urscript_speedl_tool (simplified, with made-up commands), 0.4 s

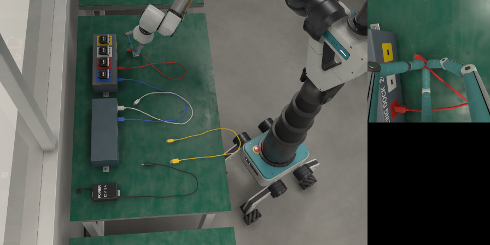R -127 1516 1104, -27 95 15, 83 31 -47, 6, tips 0 -16 196, 6 -2 200, -6 -2 200. Base. Camera 1544, 5 89 45, 100 -6 0

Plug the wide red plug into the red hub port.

speedl(in_tool([-0.153, 0.073, -0.111, 0.12, -0.10, -0.23]), a=5)
rq_move(226)
set_thumb([0.000, 0.000, 0.000])
set_index([0.000, -0.001, 0.003])
set_middle([0.000, 0.000, 0.000])
set_base([0.000, 0.000, 0.000])
